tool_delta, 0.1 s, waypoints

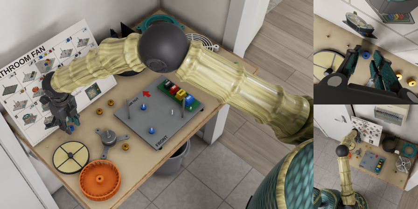R -327 1110 735, -1 100 0, 55 0 83, 34. Base. Camera 2008, 0 80 60, 100 0 0

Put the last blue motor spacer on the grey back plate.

R500500516500500499500 B500500499
